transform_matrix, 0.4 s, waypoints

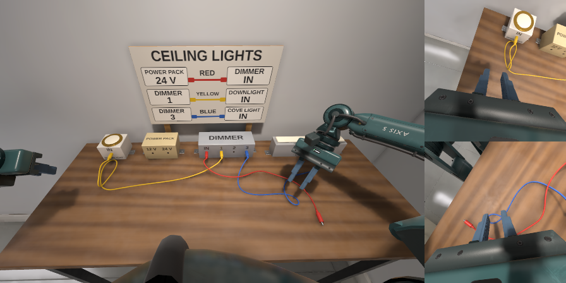R 349 -327 87, -28 45 -85, 84 54 0, 26. L 473 361 159, 50 -5 -86, -9 -100 0, 26. Base. Head -12 42. Camera 111 -17 513, 73 -15 -67, -20 -98 0
right matrix: -0.455 0.844 -0.285 0.349 0.713 0.537 0.450 -0.327 0.533 0.002 -0.846 0.087; gripper: 0.026
left matrix: 0.860 -0.095 0.501 0.473 -0.081 -0.995 -0.050 0.361 0.503 0.002 -0.864 0.159; gripper: 0.026
base: 0.000 0.000 0.000
head: -0.204 0.732

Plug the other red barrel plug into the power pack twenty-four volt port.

right matrix: -0.727 0.514 -0.455 0.313 0.437 0.858 0.271 -0.370 0.529 -0.002 -0.848 0.073
left matrix: 0.860 -0.095 0.501 0.473 -0.081 -0.995 -0.050 0.361 0.504 0.002 -0.864 0.160
